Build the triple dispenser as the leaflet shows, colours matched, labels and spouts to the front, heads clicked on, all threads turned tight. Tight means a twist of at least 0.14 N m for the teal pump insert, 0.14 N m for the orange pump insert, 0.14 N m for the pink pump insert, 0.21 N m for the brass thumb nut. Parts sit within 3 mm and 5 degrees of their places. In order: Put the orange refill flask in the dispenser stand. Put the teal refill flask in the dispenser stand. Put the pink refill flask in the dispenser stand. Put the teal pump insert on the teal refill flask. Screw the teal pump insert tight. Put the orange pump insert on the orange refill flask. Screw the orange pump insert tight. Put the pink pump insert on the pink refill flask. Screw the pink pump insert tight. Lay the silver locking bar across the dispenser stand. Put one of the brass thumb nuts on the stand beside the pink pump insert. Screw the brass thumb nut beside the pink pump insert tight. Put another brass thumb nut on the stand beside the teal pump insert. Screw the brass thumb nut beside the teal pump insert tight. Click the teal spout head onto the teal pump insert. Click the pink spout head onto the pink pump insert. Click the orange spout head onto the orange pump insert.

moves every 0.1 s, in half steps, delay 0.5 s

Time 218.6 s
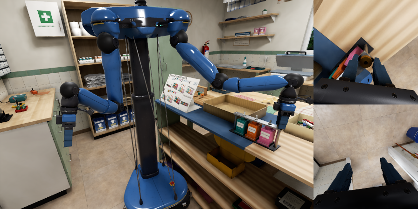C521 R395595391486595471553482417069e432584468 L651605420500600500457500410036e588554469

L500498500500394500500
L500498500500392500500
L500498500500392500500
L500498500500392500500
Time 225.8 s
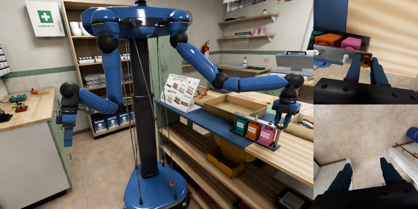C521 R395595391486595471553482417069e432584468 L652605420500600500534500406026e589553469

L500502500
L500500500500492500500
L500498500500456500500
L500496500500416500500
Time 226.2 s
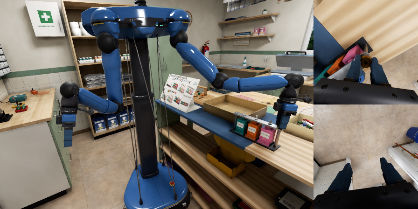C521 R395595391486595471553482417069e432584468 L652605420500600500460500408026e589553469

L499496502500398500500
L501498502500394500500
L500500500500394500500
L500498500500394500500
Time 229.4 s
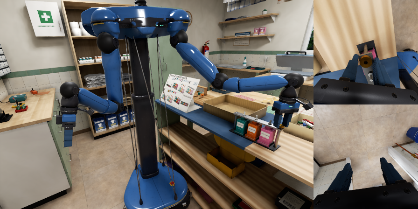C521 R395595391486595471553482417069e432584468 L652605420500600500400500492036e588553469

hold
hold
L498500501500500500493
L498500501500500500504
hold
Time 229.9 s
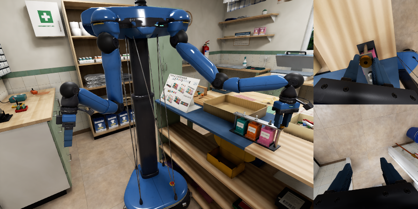C521 R395595391486595471553482417069e432584468 L652604420500600500400500492026e588553469

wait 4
L500502500500544500500
L500504500500590500500
L500504500500604500500
L498504501500606500500
L498504501500606500500
L498504501500606500500
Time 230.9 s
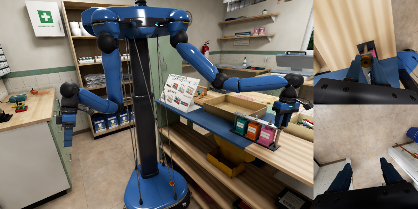C521 R395595391486595471553482417069e432584468 L652604420500600500400500506026e588553469

L498504501500606500500
L498504501500606500500
L498504501500608500500
L498504501500608500500
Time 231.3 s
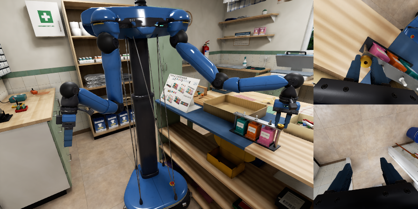C521 R395595391486595471553482417069e432584468 L652604420500600500434500575026e589553469

L498504501500606500500
L498504501500606500500
L498504501500606500500
L498504501502606499500
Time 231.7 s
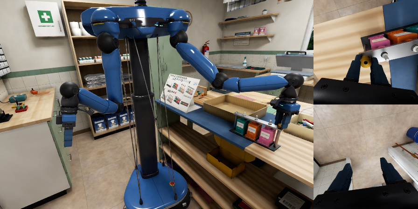C521 R395595391486595471553482417069e432584468 L652605420500600500509500600026e588553469

L498504501502606499500
L498504501500606500500
L498504501500606500500
L498504501500606500500
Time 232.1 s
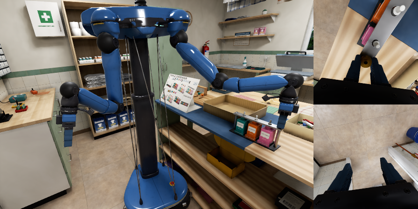C521 R395595391486595471553482417069e432584468 L652605420500600499578500562026e588553469

L498504501500606500500
L500504500500606500500
L500504500500608500500
L500504500500606500500
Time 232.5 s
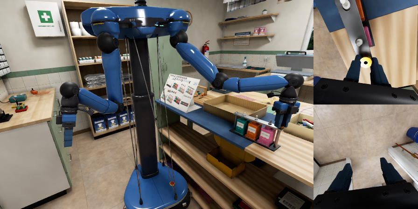C521 R395595391486595471553482417069e432584468 L652605420500600500599500487026e589553469

L500504500499606498500
L500504500499606498500
L498504501500606500500
L500504500500598500510
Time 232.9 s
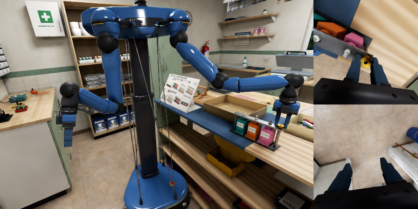C521 R395595391486595471553482417069e432584468 L652605420500600500559500419026e589553469

L500504500500562500500
L500504500500522500500
hold
L500498500500494500500
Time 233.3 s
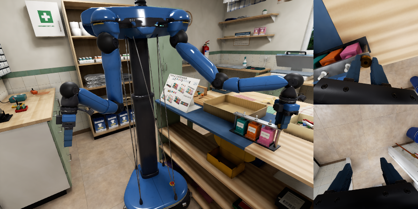C521 R395595391486595471553482417069e432584468 L652605420500600500483500401026e588553469

L500498500500456500500
L499496502500416500500
L499496502500398500500
L500498500500394500500
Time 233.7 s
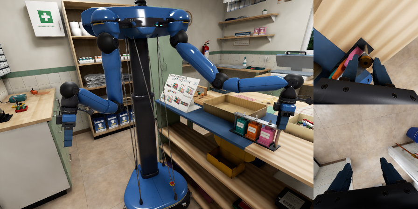C521 R395595391486595471553482417069e432584468 L652605420500600500457500410036e588553469

L502498499500394500500
L500498500500396500500
L500500500500394500500
L500500500500396500500
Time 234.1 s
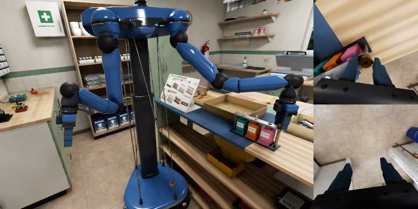C521 R395595391486595471553482417069e432584468 L651605421500600500509500400036e588554469

L500498500500396500500
L500500500500396500500
L500500500500394500500
L498500501500394500500
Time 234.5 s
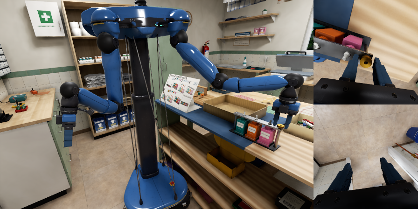C521 R395595391486595471553482417069e432584468 L652605420500600500578500438036e588554469

L498500501498394501500
L500500500498394501500
L501498502500396500500
L500498500500396500500
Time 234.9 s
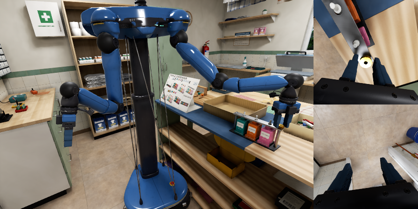C521 R395595391486595471553482417069e432584468 L652605420500600500599500513036e588553469

L500500500500394500500
L500500500500396500500
L500498500498396501500
L500498500498396501500
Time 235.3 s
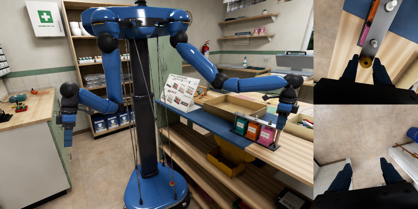C521 R395595391486595471553482417069e432584468 L652605420500600500560500580036e588554469

L501500502500394500500
L500500500500394500500
L500500500500394500500
L500500500500396500500
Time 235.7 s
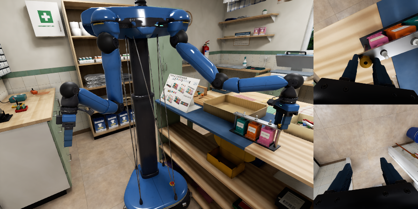C521 R395595391486595471553482417069e432584468 L652605420500600500484500599036e588554469

L498500501500396500500
L498498501498402501500
L500498500498440501500
L501500502500478500500
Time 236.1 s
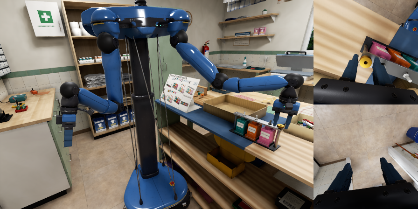C521 R395595391486595471553482417069e432584468 L652605420500600500417500556036e588553469

hold
L500500500500502500484
L500498500500502500500
L500498500
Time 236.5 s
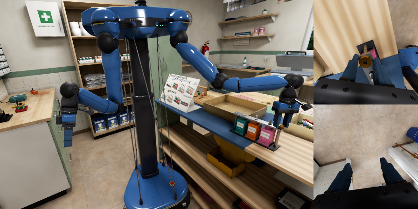C521 R395595391486595471553482417069e432584468 L651605420500600500400500494036e588554469

hold
L500500500
hold
hold
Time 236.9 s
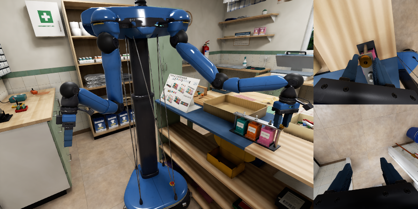C521 R395595391486595471553482417069e432584468 L652605420500600500400500492036e588553469

L500500500500500500493
hold
L500500500500500500504
hold
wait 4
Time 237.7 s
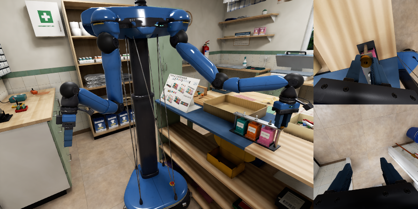C521 R395595391486595471553482417069e432584468 L652605420500600500400500492026e588553469

L500502500500544500500
L500504500500590500500
L500504500500604500500
L498504501500606500500
L498504501500606500500
L498504501500606500500
L498504501500606500500
L498504501500606500500
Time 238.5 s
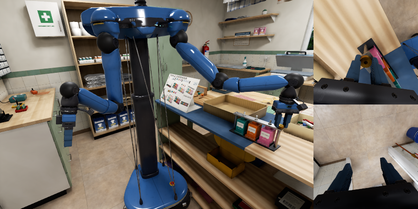C521 R395595391486595471553482417069e432584468 L652605420500600500410500544026e589553469

L498504501500608500500
L498504501500606500500
L498504501500606500500
L498504501500606500500
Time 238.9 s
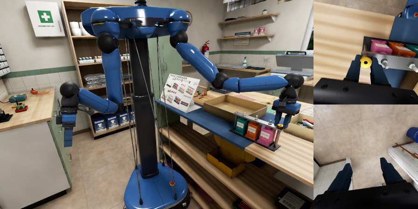C521 R395595391486595471553482417069e432584468 L652605420500600500469500595026e589553469

L498504501500606500500
L498504501502606499500
L498504501502606499500
L498504501500600500500
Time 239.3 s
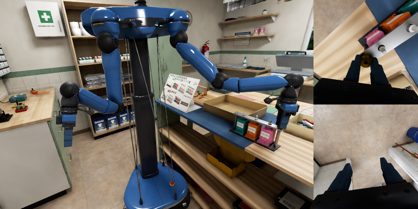C521 R395595391486595471553482417069e432584468 L652605420500600499548500588026e588553469

L498504501500562500500
L498502501500524500500
hold
L500502500
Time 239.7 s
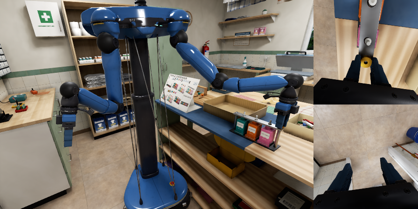C521 R395595391486595471553482417069e432584468 L652605420500600500596500527026e588553469

hold
L500502500500506500500
L500502500500530500500
L498502501502552499500
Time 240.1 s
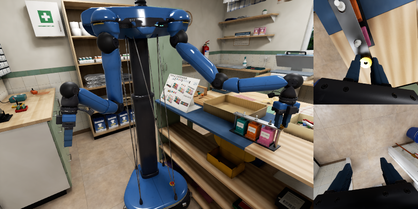C521 R395595391486595471553482417069e432584468 L652605420500600499600500499027e588554469

L498502501502538499500
L500502500500514500500
hold
hold
L498502501500524500500
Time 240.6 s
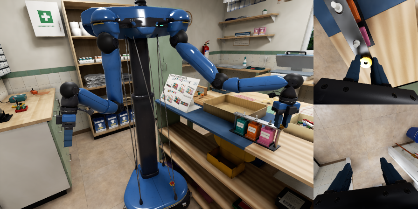C521 R395595391486595471553482417069e432584468 L652605420500600499599500485027e588554469

L498502501500542500500
L498502501501530502500
L498500501501512502500
hold
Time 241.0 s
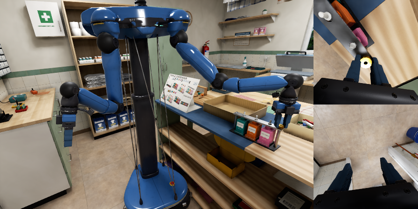C521 R395595391486595471553482417069e432584468 L652605420501600500596499473026e588554469

hold
L498500501500502500513
hold
hold
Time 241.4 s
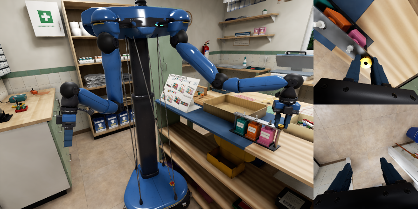C521 R395595391486595471553482417069e432584468 L652605420500600500590500456027e588554469

hold
hold
hold
L502488499
L502470501499500498500
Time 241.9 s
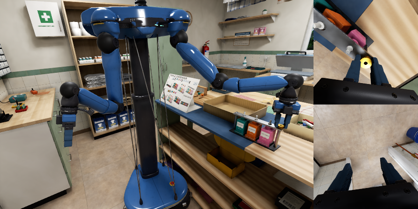C521 R395595391486595471553482417069e432584468 L652605421500600500589500455035e588554469

L502446508495502491500
L503424518490504484500
L505410528486504477503
L507406533485506473500
